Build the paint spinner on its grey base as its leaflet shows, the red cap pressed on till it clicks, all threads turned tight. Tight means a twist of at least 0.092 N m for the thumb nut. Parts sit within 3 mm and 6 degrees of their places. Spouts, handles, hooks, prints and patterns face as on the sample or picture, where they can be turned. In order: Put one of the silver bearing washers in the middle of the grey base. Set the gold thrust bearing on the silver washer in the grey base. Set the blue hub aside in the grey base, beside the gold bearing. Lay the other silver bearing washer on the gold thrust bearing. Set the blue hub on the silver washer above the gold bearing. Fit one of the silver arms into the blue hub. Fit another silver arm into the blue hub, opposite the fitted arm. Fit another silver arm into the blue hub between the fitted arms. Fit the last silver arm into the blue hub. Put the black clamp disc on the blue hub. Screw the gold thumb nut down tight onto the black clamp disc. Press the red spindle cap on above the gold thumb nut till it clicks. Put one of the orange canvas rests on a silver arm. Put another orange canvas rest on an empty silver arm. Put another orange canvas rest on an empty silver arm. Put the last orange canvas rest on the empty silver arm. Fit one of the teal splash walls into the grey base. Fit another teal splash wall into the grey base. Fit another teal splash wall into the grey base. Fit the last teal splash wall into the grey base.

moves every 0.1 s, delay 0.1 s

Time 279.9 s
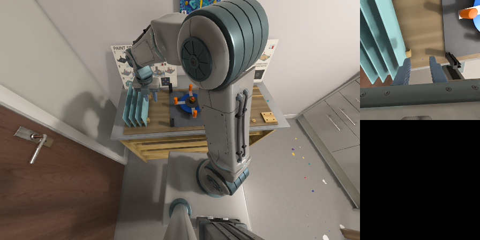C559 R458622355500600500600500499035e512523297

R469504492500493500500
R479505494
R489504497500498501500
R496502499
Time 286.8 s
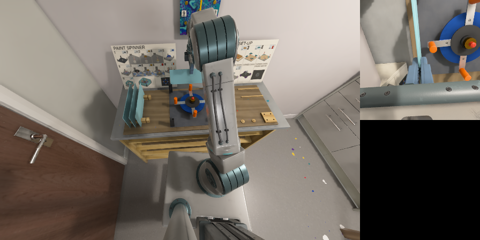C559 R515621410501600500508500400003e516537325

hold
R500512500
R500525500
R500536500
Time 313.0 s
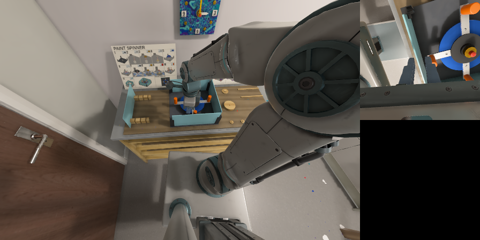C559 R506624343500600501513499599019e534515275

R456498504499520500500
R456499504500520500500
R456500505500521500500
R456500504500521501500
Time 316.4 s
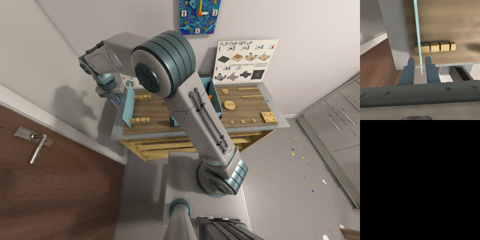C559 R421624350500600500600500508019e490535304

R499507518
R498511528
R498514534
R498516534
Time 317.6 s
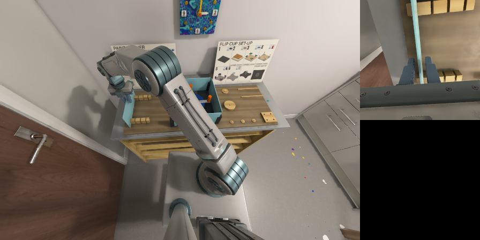C559 R420641369500600501600500508019e483548317

hold
R500500500500500500481
hold
hold
hold
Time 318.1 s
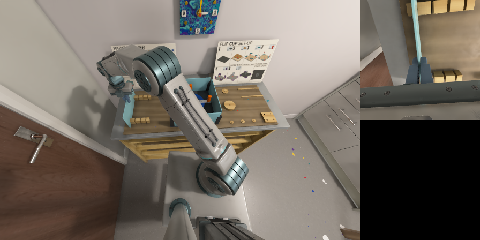C559 R420640369500600501600500508003e483548317

R500498500
R501491500
R501482500
R502471500
R505465500
R517464501
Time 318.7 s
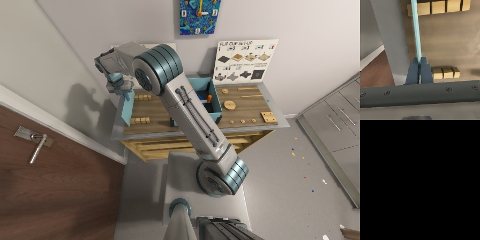C559 R420635368500600501600500508004e485546315

R531466502
R544471503
R550475504
R554483504
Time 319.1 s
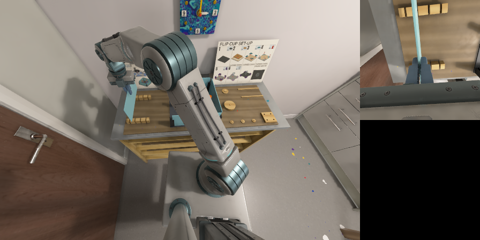C559 R431622369500600501600500508003e493537312

R557489504
R558494504
R557496504
R556498504
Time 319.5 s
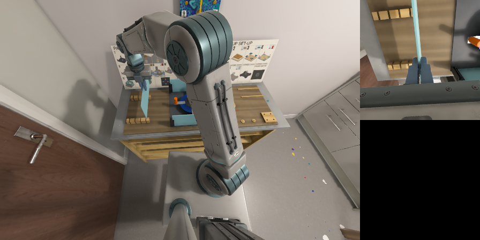C559 R453617371499600501600501508003e507528307

R554499504
R547500503
R539501503
R528502502
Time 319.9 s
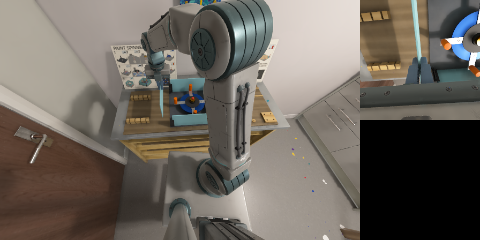C559 R474617373499600501600501508003e517524303

R518502501
R508501500
R503500500
hold
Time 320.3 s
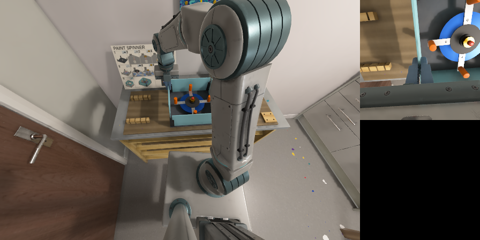C559 R482618373500600500600500508003e520522302

hold
hold
R500500500
R500503500
R500505500
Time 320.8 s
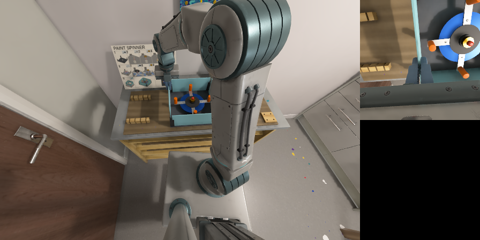C559 R482618373500600500600500508003e520522302

R500506499
R500505500
R500505500
hold
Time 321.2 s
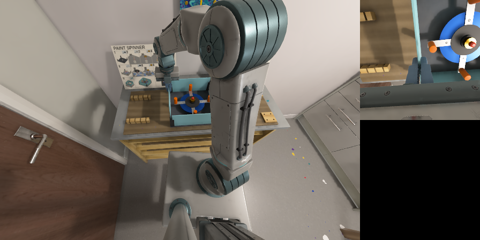C559 R482621373500600500600500508003e519523303

hold
hold
R500511500
R500525500
R500536499
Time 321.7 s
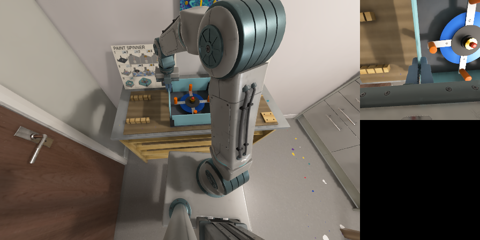C559 R482622373500600501600500508003e519523304

R500536499
R501529499
R501519500
R501509500
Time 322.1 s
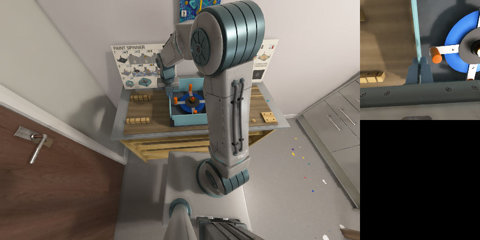C559 R482637373500600500600500508004e516527309

hold
R500500500
hold
hold
R500501500500500500516
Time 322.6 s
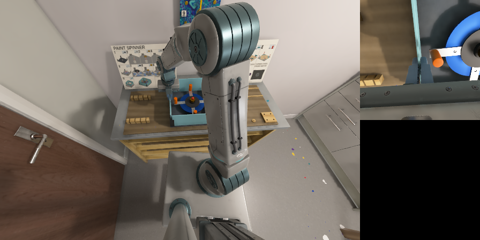C559 R483639373500600501600500508004e515527310

hold
hold
hold
R500496500
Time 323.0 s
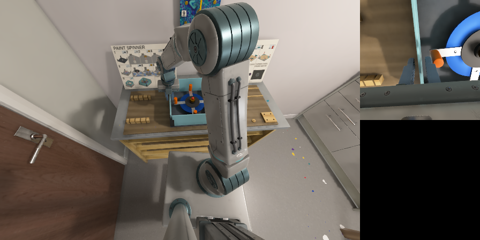C559 R482639373500600500600500508020e515527310

R500489500
R500481500
R500476499
R500477500
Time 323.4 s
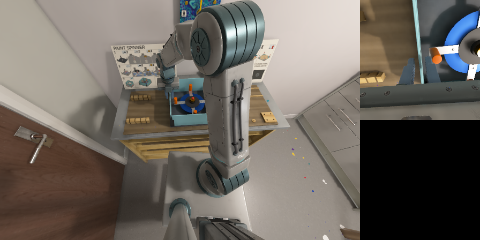C559 R482634373500600500600500508020e516526309

R500482500
R500489500
hold
hold
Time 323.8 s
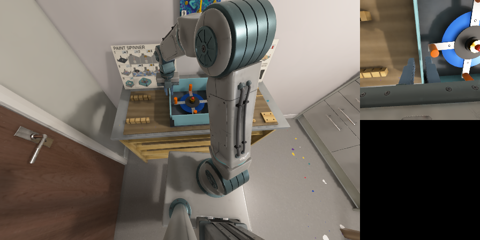C559 R482628373500600501600500508020e518524305

hold
hold
hold
R504494495500500500540
R509487490500500500540
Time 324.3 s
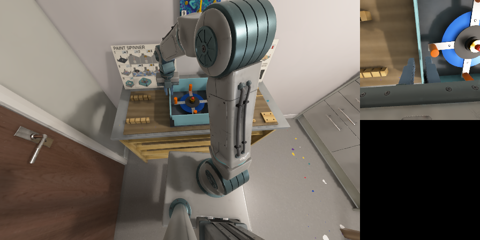C559 R482628373500600501600500508020e518524305

R515477482500500500540
R518471477500500500540
R518470476500500500536
R516474479
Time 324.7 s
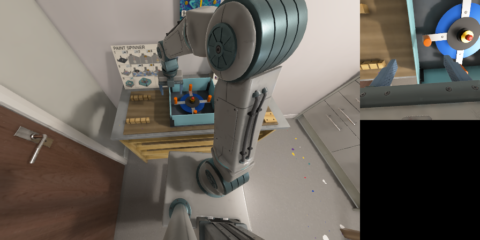C559 R487620367500600501600500508100e523520297

R512482485
R508488490
R504494495
R502497498
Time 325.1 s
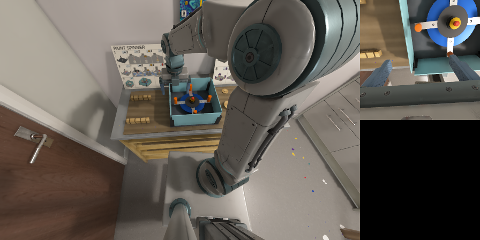C559 R492612360500600501600500508110e528517287

hold
R500500500
hold
hold
hold
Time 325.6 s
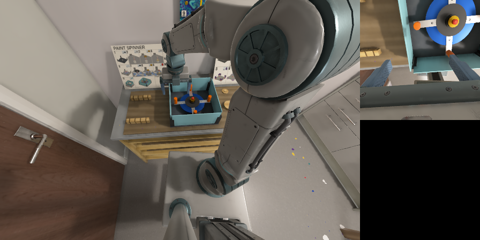C559 R493611360500600500600500508110e528517287

R499500501
hold
hold
hold
hold
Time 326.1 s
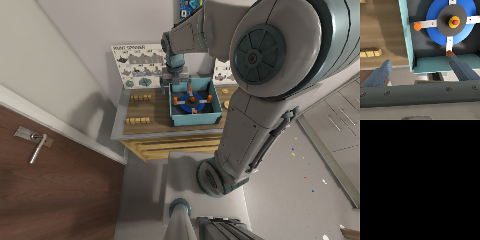C559 R492611360500600500600500508110e528517287

hold
hold
hold
hold
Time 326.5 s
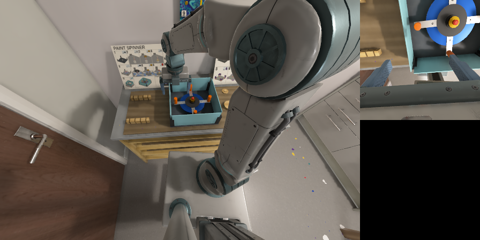C559 R492611360500600500600500508110e528517287

hold
hold
hold
hold
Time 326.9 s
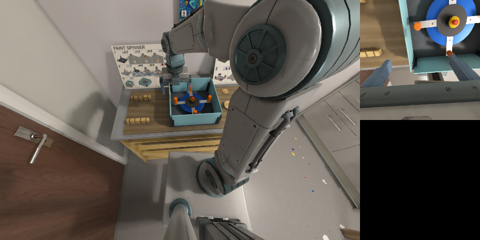C559 R492611360500600500600500508110e528517287

done
